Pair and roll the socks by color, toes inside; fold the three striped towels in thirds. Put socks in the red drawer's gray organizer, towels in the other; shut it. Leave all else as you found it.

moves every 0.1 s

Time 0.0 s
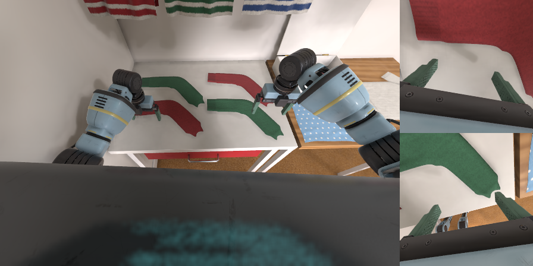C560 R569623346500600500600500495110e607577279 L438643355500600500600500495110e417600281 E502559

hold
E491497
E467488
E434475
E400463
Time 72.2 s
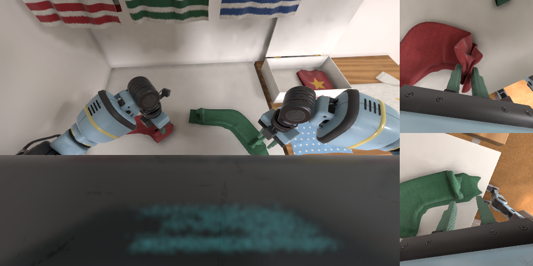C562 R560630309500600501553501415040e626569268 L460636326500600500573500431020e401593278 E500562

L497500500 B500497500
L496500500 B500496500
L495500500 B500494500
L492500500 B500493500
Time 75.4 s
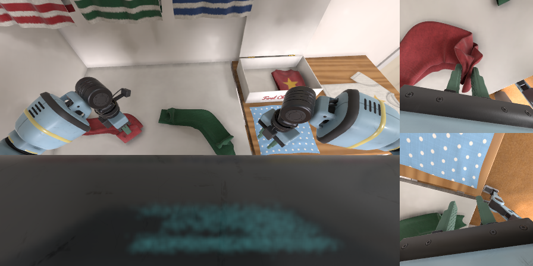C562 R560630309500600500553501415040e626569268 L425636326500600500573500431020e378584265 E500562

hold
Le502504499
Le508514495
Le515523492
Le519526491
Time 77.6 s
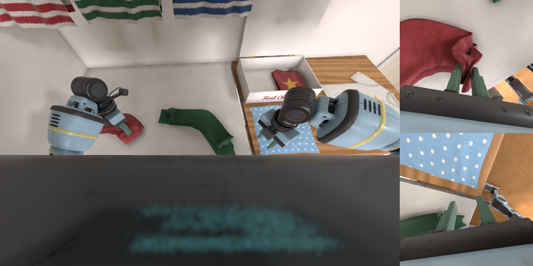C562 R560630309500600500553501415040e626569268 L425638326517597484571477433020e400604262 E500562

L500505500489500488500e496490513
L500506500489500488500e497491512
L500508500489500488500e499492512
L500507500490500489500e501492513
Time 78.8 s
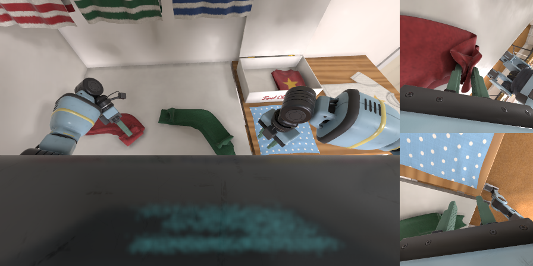C562 R560630309500600501553501415040e626569268 L424645326548575454554433448020e400595275 E500562

L504496497500500500540
L504494496500500500540e494500494
L504494495500500500530e492499494
L504496495e494501494
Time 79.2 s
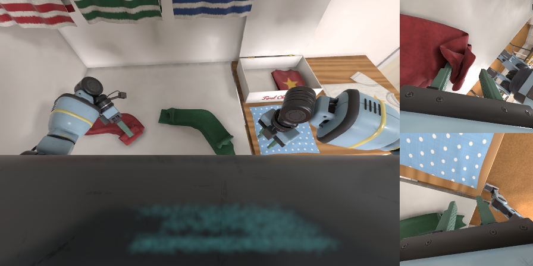C562 R560630309500600501553501415040e626569268 L426642325548575454554433448061e398596274 E500562

L504498496e497502495
L503498497e498501497
hold
hold
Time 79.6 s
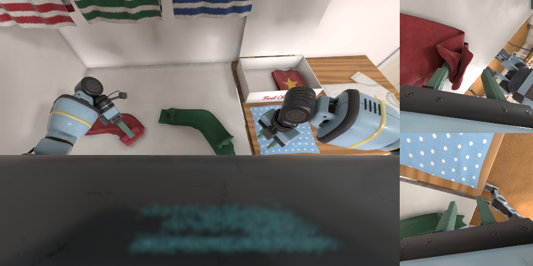C562 R560630309500600501553501415040e626569268 L427641323548575454554433448063e397596272 E500562

hold
L493499507e497492507
L486497513e494484513
L483496516e494481516
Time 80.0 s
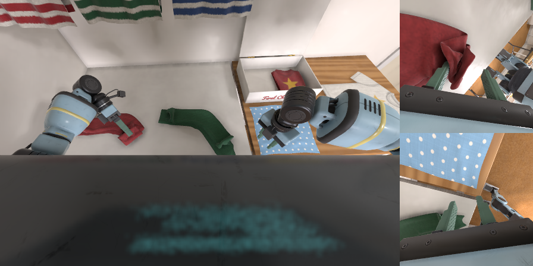C562 R560630309500600500553501415040e626569268 L425640326548574453554433448063e396593275 E500562

L485496514501499500500e495482514
L489494510504499504500e489487503
L495491505508500508500e482491493
L499492501509500510500e479494488
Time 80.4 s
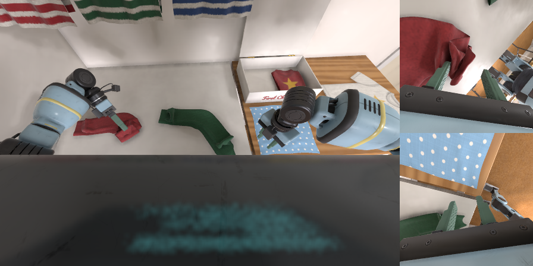C562 R560630309500600501553501415040e626569268 L420639330545578457556437446063e392587277 E500562

L499490501509500510500e480492489
L499491501509500509500e483493491
L499491501509500509500
L501495499509500510500
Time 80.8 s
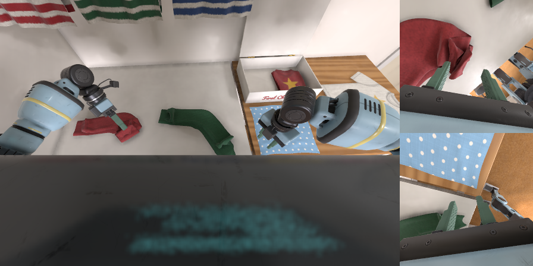C562 R560630309500600500553501415040e626569268 L420634330532590470565456438063e384584272 E500562

L504498496510500510500
L506501495510500510500
L506501495510500510500
L506501495509500510500
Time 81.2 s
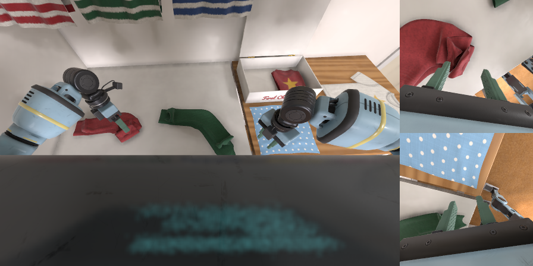C562 R560630309500600500553501415040e626569268 L422634329517597484570477433063e380584268 E500562

L506500495509500511500
L505500495510500511500
L505500495509500510500
L504500497506500506500
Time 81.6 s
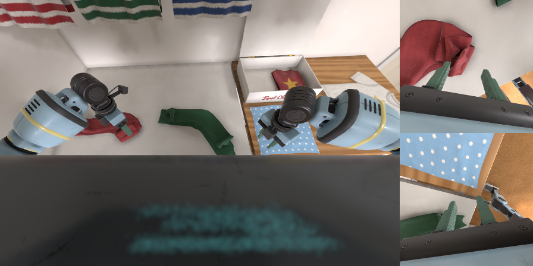C562 R560630309500600500553501415040e626569268 L424634326502600498572498431063e379585265 E500562

hold
hold
hold
L500504501503501504495
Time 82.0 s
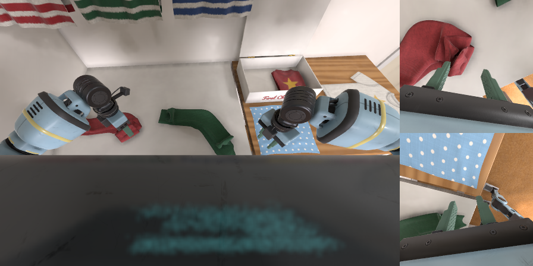C562 R560630309500600500553501415040e626569268 L425634326500600501572501431063e379585265 E500562

L500509503507501508500
L501512503510501510495
L501511504510501510500
L501510504510501510495
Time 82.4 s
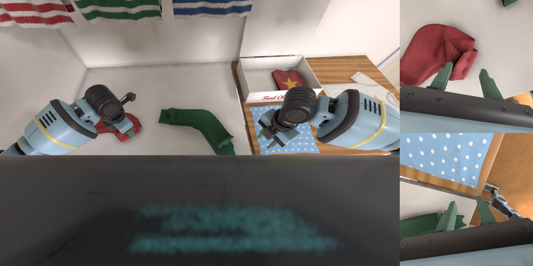C562 R560630309500600500553501415040e626569268 L425638327487598513570519431055e380587264 E500562

L500510504509501510500
L498512503505501506495
L497514503
L497516503500500500495
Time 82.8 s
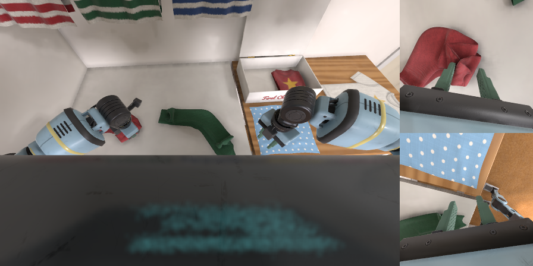C562 R560630309500600501553501415040e626569268 L424643329478595521567530433045e382589263 E500562

L497514503
L498508502501500500495
L499503500
L500501499500500500497
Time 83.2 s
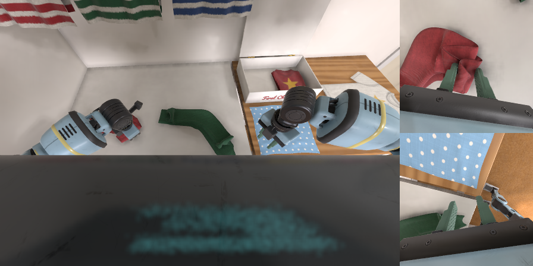C562 R560630309500600501553501415040e626569268 L424647330478595522567531433035e382590263 E500562

hold
hold
L499500501500500500495
L499501501
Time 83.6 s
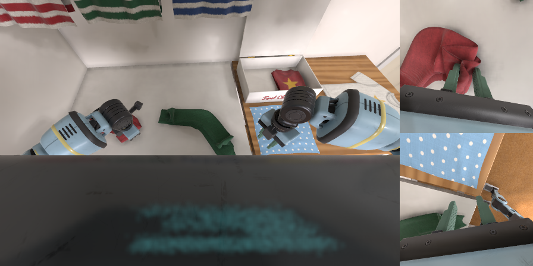C562 R560630309500600500553501415040e626569268 L424647330478595522567531433027e382590263 E500562

L499501501500500500495
L499501501
L499501502500500500495
L499501501
